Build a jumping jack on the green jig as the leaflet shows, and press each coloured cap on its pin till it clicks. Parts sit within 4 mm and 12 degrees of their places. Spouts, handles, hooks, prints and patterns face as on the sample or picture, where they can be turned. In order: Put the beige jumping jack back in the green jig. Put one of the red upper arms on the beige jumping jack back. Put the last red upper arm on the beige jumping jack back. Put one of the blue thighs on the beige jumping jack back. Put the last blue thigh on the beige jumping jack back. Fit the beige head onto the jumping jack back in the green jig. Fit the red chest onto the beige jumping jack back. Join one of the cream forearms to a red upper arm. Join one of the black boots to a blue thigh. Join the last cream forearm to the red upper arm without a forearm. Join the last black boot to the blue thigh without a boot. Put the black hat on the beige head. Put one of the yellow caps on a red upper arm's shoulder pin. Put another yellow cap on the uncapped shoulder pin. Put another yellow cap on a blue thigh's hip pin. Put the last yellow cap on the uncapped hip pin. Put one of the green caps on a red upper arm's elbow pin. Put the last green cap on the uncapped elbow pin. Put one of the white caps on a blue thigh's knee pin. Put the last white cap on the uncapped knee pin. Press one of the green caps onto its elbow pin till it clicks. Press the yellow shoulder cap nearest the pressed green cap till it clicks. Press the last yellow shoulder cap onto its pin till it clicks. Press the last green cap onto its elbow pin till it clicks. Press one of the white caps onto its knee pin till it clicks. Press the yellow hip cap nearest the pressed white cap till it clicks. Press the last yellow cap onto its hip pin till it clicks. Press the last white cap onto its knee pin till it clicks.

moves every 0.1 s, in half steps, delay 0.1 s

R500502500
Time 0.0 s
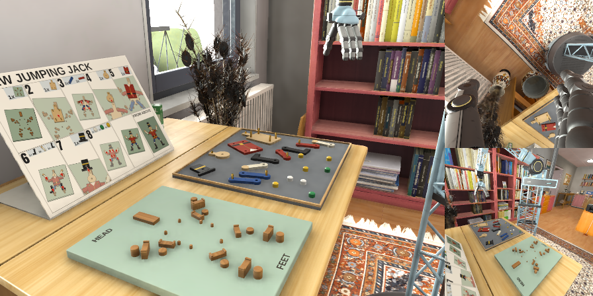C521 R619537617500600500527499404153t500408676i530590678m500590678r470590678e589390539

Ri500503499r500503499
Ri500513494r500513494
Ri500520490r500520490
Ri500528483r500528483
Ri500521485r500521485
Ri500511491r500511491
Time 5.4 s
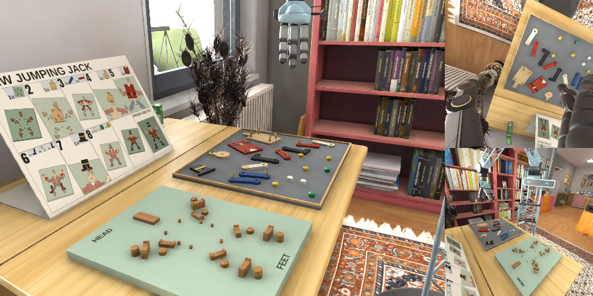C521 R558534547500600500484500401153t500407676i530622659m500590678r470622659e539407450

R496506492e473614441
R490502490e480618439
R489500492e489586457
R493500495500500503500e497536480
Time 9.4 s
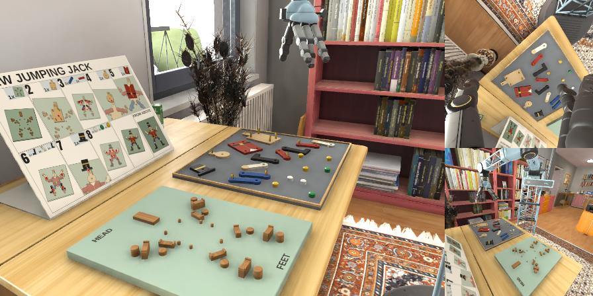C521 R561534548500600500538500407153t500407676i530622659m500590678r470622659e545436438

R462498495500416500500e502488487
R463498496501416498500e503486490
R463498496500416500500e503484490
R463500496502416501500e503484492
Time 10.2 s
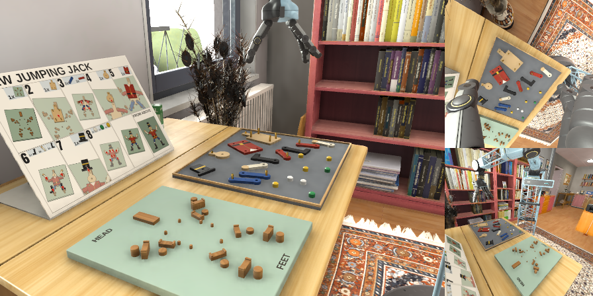C521 R545532546500600500600500503153t500407676i530622659m500590678r470622659e546434434

R463498496502416501500e502486497
R465498494500418500500e502484497
R467500494500424500500e502486497
R472500495500436500500e503482500
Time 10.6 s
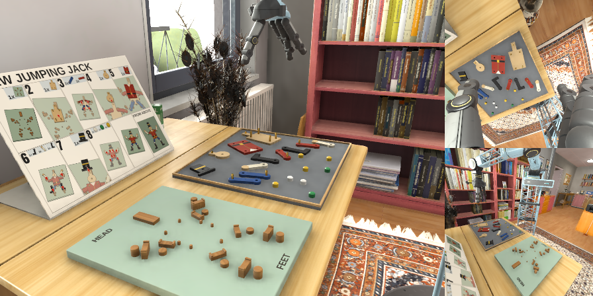C521 R538531545501600500581500558153t500407676i530622659m500590678r470622659e546433434

R482500497499462502500e502486497
Re502488501
hold
R502502501502500501500
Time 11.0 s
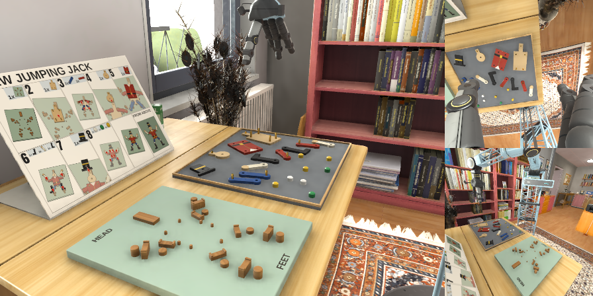C521 R535531545500600499565500576153t500407676i530622659m500590678r470622659e546432434

hold
R500502500500500500500
hold
R500508500
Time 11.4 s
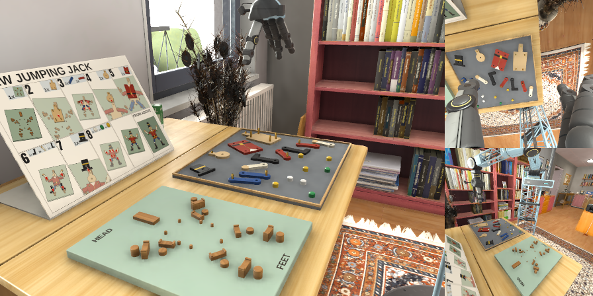C521 R535531545500600500565500576153t500407676i530622659m500590678r470622659e546432434

R501518498e502508497
R501532498e502522497
R500542500e502534497
R499550502e501538498
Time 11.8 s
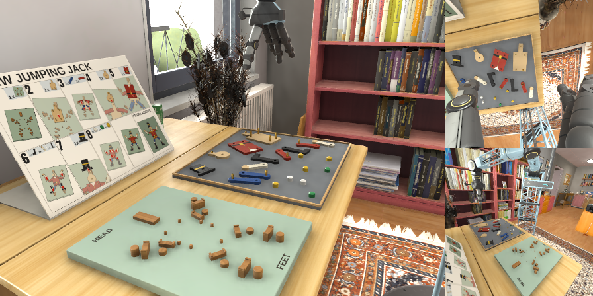C521 R535535545500600500565500576153t500407676i530622659m500590678r470622659e546435434

R500560500e500544500
R500558500e501540498
R500554500e501538498
R500548500e501536498
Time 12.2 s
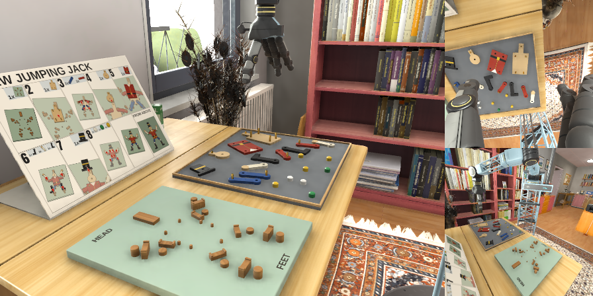C521 R535547545500600500565500576153t500407676i530622659m500590678r470622659e546445434

R500544500e502534497
R500544500e502534497
R502550501e501538498
R500546500e501536498
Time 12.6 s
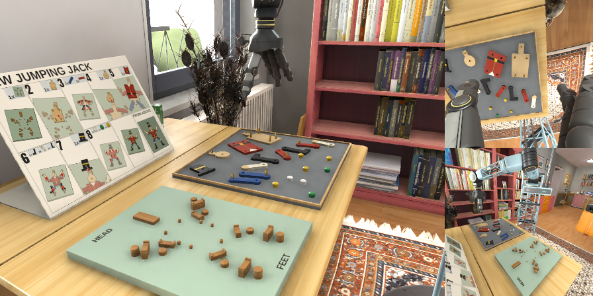C521 R535556545500600500565500576153t500407676i530622659m500590678r470622659e546454434

R500544500e501534498
R500540500e502530497
R503544500e502534497
R500550500e502538497
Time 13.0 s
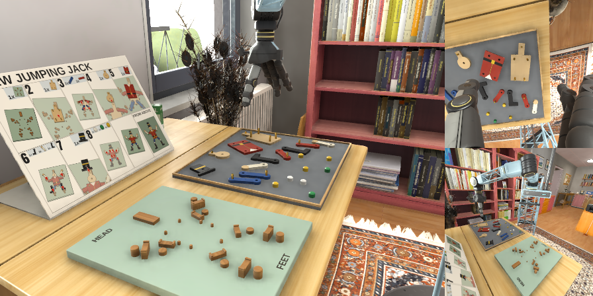C521 R535564545500600500565500576153t500407676i530622659m500590678r470622659e546463434

R500550500e501540498
R500548500e501536498
R500544500e501532498
R500538500e502528497
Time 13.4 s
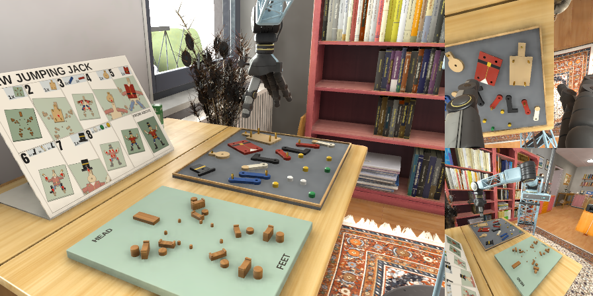C521 R535574545500600500565500576153t500407676i530622659m500590678r470622659e546473434

R500526500e503524495
R500514500
hold
hold
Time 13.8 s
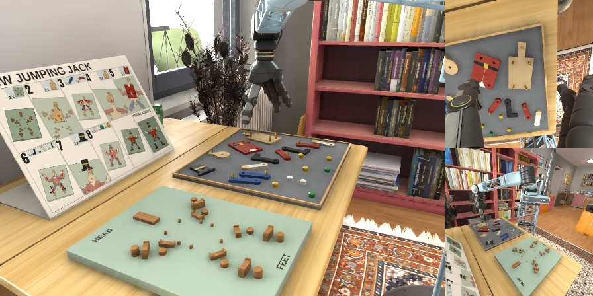C521 R535578545500600500565500576153t500407676i530622659m500590678r470622659e546479434

hold
hold
R501504498t500501500i500502498m500499500r500502498
R503506500t500504500m500496500
R502510501t500508500m500492500
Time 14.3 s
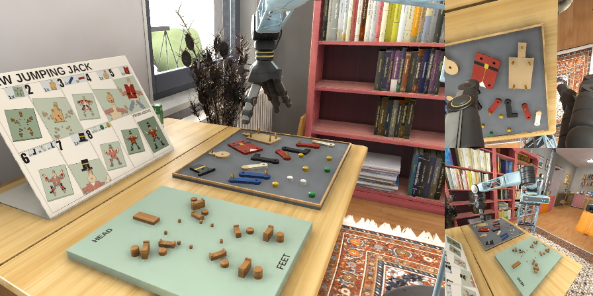C521 R535578545500600500565500576153t500408676i530622659m500590678r470622659e546479434

R502510501t500510500i500503497m500491500r500503497
R502512501t500510500m500490500
R503512500t500509499m500490499
R502514501t500507499m500489499
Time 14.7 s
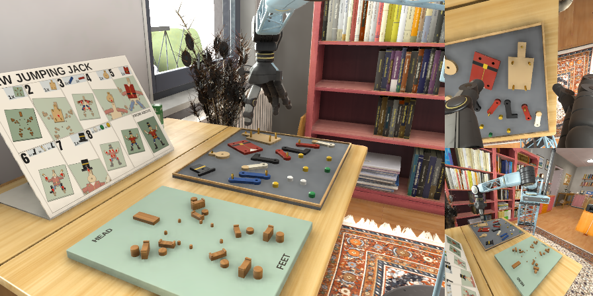C521 R535580545500600500565500576138t500418676i530621660m500579679r470621660e546480435

R503514502t500506500m500490500
R503516502t500506500m500490500
R504518501t500507500m500489500
R504520501t500508500m500489500
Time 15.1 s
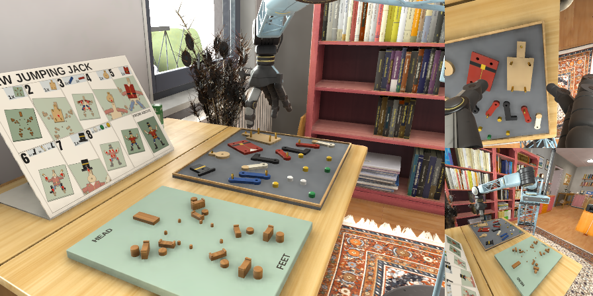C521 R536582545500600500565500576117t500426676i530621661m500566678r470621661e546481435

R504520501t500508500m500489500e499508494
R504518501t500509500m500489500e499508494
R503518500501500498500t500509500m500488500
R502516501t500509499m500488500
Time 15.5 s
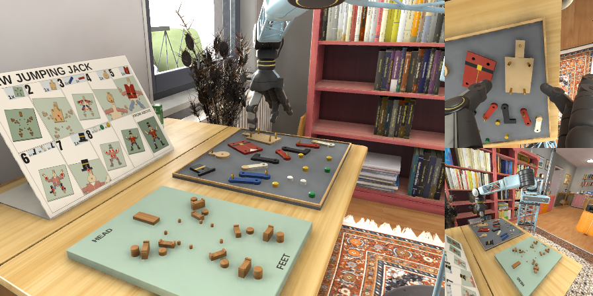C521 R536586546500600500565500576095t500435676i530621661m500552678r470621661e546484435

R502514501t500509499m500489500
R502512501t500509500m500495500
R503512500t500509500m500496500
R500510500t500510500
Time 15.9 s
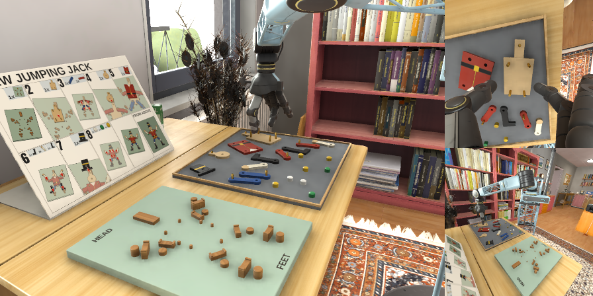C521 R537588546501600500565499576072t500445676i530621661m500540678r470621661e545485436

R500510500t500511500
R500508500t500502500m500495499
Rt500509499i500501499m500483496r500501499
R500504500t500502500i500504496m500501500r500504496
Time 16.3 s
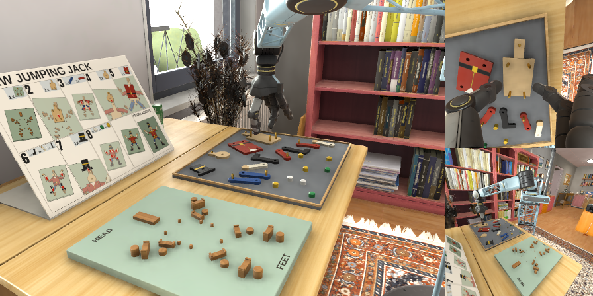C521 R537590546501600500565499576060t500455676i530621661m500537678r470621661e545486436

Rt500501500m500504501
Rt500502500m500509502
hold
R500504500
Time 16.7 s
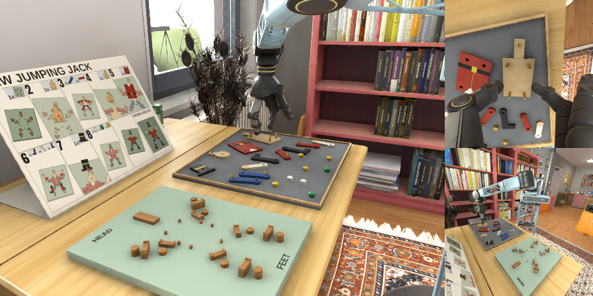C521 R537590546501600500565499576056t500457676i530620661m500536678r470620661e545486436

R500516500
R500528500
R500532500e500510497
R500526500e500510497
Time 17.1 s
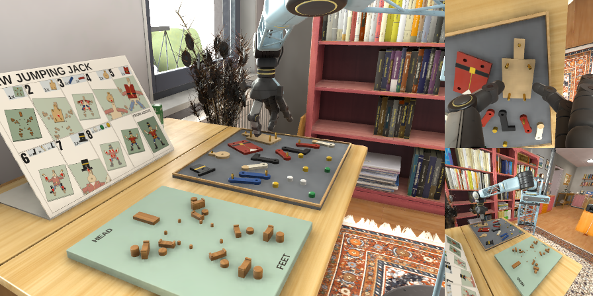C521 R537593546501600500565499576055t500459676i530620661m500538678r470620661e545487436

R500516500
hold
hold
hold
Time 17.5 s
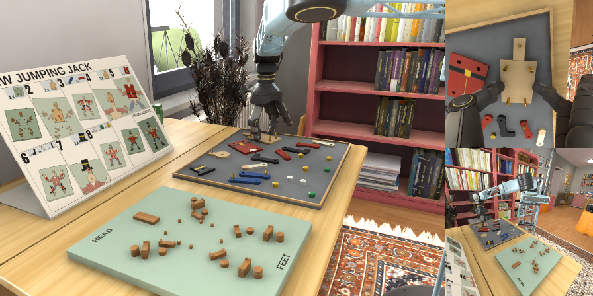C521 R537596546501600500565499576055t500459676i530620661m500538678r470620661e545490437

R500502500502502501500t500503500m500497500
Rt500504500m500495500
R500502500500500500500t500504500
Rt500504500m500495500
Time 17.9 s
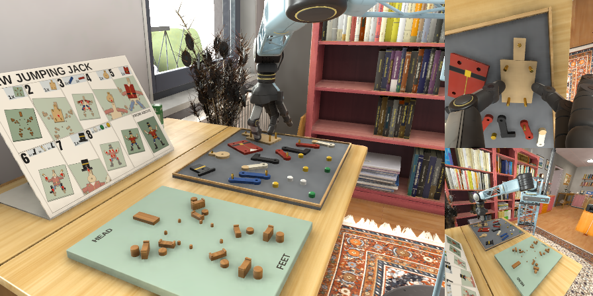C521 R537596546500600501566499575051t500461676i530620661m500535678r470620661e545490436

Rt500504500m500495500
Rt500504500m500495500
Rt500501500m500498500
Rt500503499i500503498m500494498r500503498
Rt500504499i500498501m500492498r500498501
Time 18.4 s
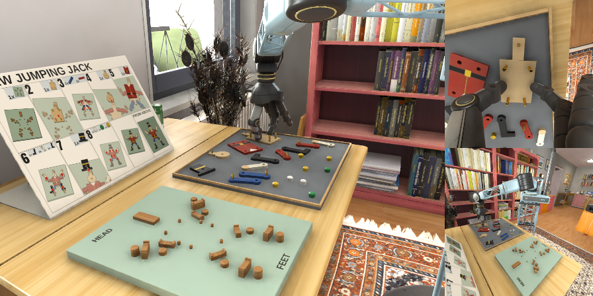C521 R537596546501600501566499575046t500464676i530620661m500533678r470620661e545490437

Ri500495504r500495504
R500498500i500492506r500492506
R498486499i500492506r500492506
R500464497i500492506r500492506
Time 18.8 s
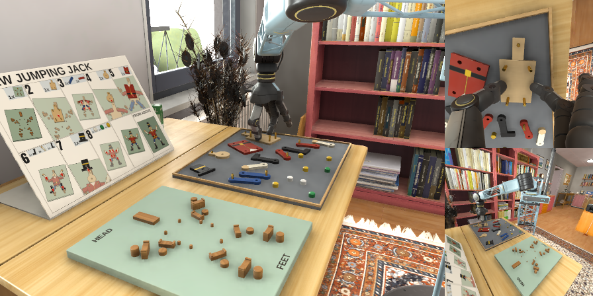C521 R537596546501600500566499575046t500463676i530615665m500533678r470615665e545489437

R499438494i500493505r500493504e506454482
R493430473e509450463
R478444435500498500500i500499500r500498501e515456430
R464464398500494500500r500495503e524458401
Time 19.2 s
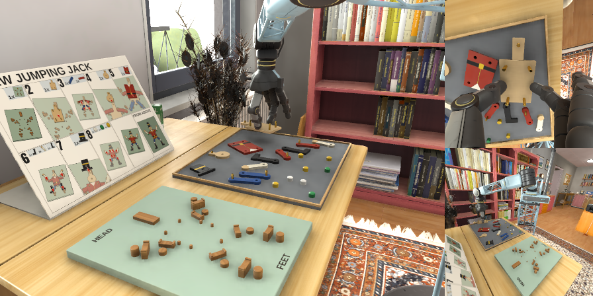C521 R536584542500600501566499575046t500463676i530607671m500533678r470606670e546483433

R458480377500494500500i500499500r500494503e530468389
R455490370498494499500i500496502r500496502e535476385
R456498365498494499500i500495503r500497501e539484390
R454502364498494499500i500495503e544480394
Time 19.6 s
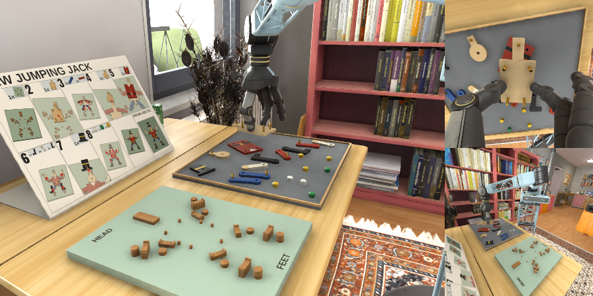C521 R527579518500600501563499578046t500463676i530605671m500533678r470601673e551478412

R455504363500494500500e549482397
R453502363500492500500e552486399
R454502361e553488408
R453502363497494500500e554484418
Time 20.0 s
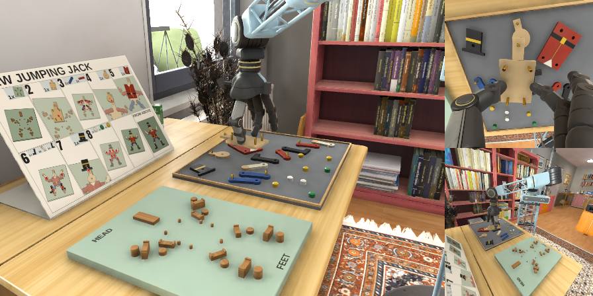C521 R517579490500600501559499581046t500463676i530601674m500533678r470600674e561477390

R454504364497494500500e553486425
R453502363499492502500e554494428
R454502361500492500500e553496432
R454502361500494500500e553492439
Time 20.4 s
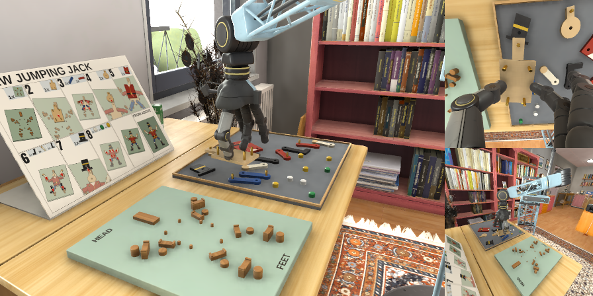C521 R508579462500600501555499583046t500463676i530601674m500533678r470600674e572476374

R454502364497494500500e550492447
R454502364497494500500e546498452
R454502364499494502500e543500457
R455504367500494500500e534504466
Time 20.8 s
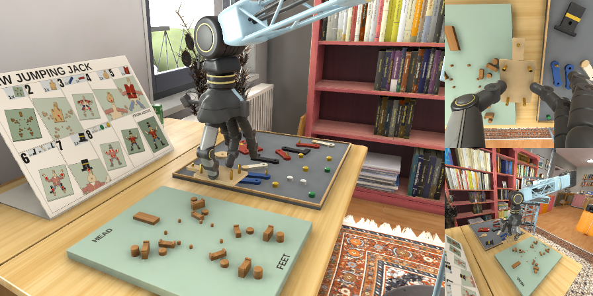C521 R498579434500600501552499586046t500463676i530601674m500533678r470600674e581478362

R457508374499494502500e530502472
R460514383497494500500e522508479
R463524393497494500500e516514484
R472536419
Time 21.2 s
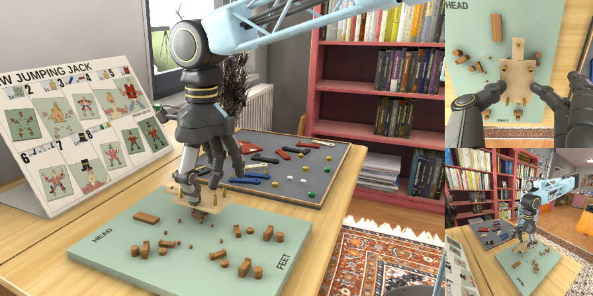C521 R489581408500600501548499588046t500463676i530601674m500533678r470600674e587481356

R483544451499498502500
R493538483
R498522496
hold
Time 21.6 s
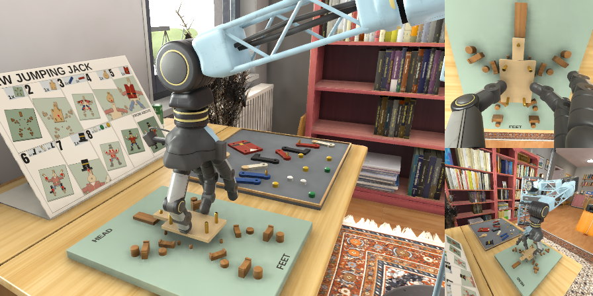C521 R486589399500600501547499588046t500463676i530601674m500533678r470600674e588486355

hold
hold
hold
R502510501
R503518502
